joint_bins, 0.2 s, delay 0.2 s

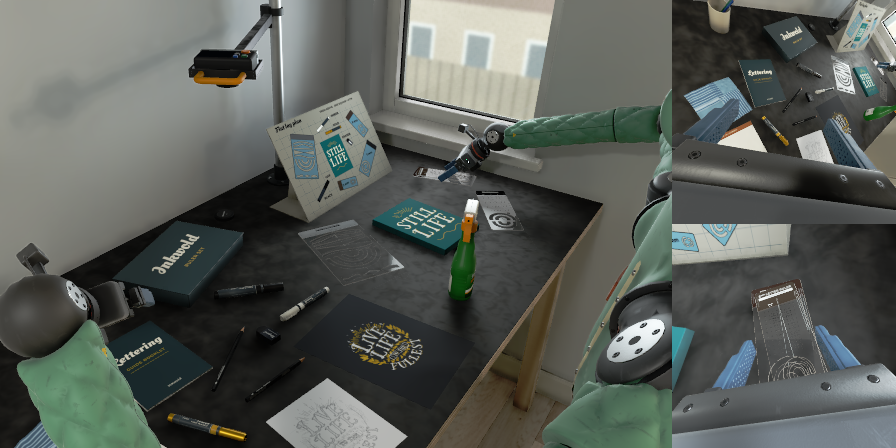R joints 83 91 -101 86 -72 28 -23, 718 -847 48, 70 8 -71, 11 -99 0, 78. L joints 42 56 -7 101 -82 87 -9, 773 465 346, 41 -67 -62, -68 -68 28, 110. Torso joints 688. Base. Camera 174 901 882, 41 -76 -50, -88 -48 1

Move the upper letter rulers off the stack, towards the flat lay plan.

125 125 128 124 137 127 118 172 128 128 128 128 128 128 128 255 128 128 128 128
